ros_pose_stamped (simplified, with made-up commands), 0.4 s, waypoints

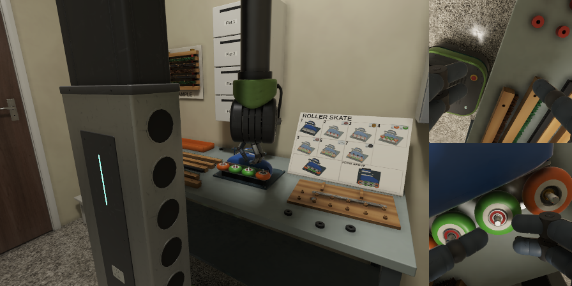R 413 -46 94, 0 -1 -100, -33 -94 1, 21, tips 0 -20 129, 12 18 130, -12 18 130. L 219 501 165, 0 0 -100, 97 23 0, 65, tips 0 42 146, 12 -40 147, -12 -41 146. Base. Camera -413 -450 426, 79 55 -26, 57 -82 -3
right_pose: {position: {x: 0.4132, y: -0.0463, z: 0.0936}, orientation: {x: 0.986, y: -0.169, z: 0.000, w: 0.003}}
right_gripper: {position: 0.0208}
right_thumb: {thumb_x: 0.0000, thumb_y: -0.0198, thumb_z: 0.1293}
right_index: {index_x: 0.0115, index_y: 0.0182, index_z: 0.1304}
right_middle: {middle_x: -0.0115, middle_y: 0.0180, middle_z: 0.1302}
left_pose: {position: {x: 0.2195, y: 0.5008, z: 0.1645}, orientation: {x: -0.621, y: -0.784, z: 0.001, w: 0.001}}
left_gripper: {position: 0.0649}
left_thumb: {thumb_x: 0.0000, thumb_y: 0.0415, thumb_z: 0.1457}
left_index: {index_x: 0.0115, index_y: -0.0404, index_z: 0.1469}
left_middle: {middle_x: -0.0115, middle_y: -0.0406, middle_z: 0.1462}
base: {forward: 0.0000, left: 0.0000, turn_left: 0.000}

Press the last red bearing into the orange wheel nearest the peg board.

right_pose: {position: {x: 0.4045, y: -0.1532, z: 0.1098}, orientation: {x: 0.947, y: -0.314, z: -0.019, w: 0.059}}
right_gripper: {position: 0.0220}
right_thumb: {thumb_x: 0.0000, thumb_y: -0.0196, thumb_z: 0.1295}
right_index: {index_x: 0.0115, index_y: 0.0195, index_z: 0.1304}
right_middle: {middle_x: -0.0115, middle_y: 0.0186, middle_z: 0.1305}
left_pose: {position: {x: 0.2193, y: 0.5008, z: 0.1644}, orientation: {x: -0.621, y: -0.784, z: 0.000, w: 0.001}}
left_gripper: {position: 0.0653}
left_thumb: {thumb_x: 0.0000, thumb_y: 0.0417, thumb_z: 0.1451}
left_index: {index_x: 0.0115, index_y: -0.0407, index_z: 0.1469}
left_middle: {middle_x: -0.0115, middle_y: -0.0403, middle_z: 0.1462}
base: {forward: 0.0001, left: -0.0001, turn_left: 0.000}
